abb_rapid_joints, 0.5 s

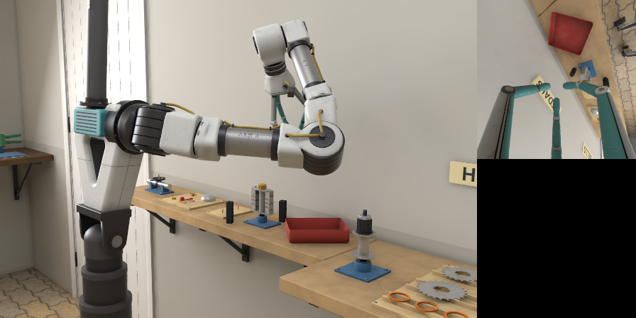R joints 78 58 -27 118 -96 115 106, 491 -251 305, 49 12 -86, -48 86 -16, 32, tips 0 -21 199, 20 11 199, -20 11 199. Torso joints 313. Camera -689 -1216 469, 70 70 -16, 71 -71 0
MoveAbsJ [78.2,57.6,-27.1,117.6,-96.4,114.5,106.5], vmax, fine, tool0;
g_MoveTo 31.6;
Set_thumb [0.0,-21.3,198.8];
Set_index [19.7,11.3,198.8];
Set_middle [-19.7,11.2,198.8];
Set_torso [312.8];

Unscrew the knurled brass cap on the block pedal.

MoveAbsJ [106.6,46.2,-72.1,102.1,-85.4,116.1,134.8], vmax, fine, tool0;
g_MoveTo 33.8;
Set_thumb [0.0,-23.3,199.8];
Set_index [19.9,12.1,199.4];
Set_middle [-19.9,12.1,199.4];
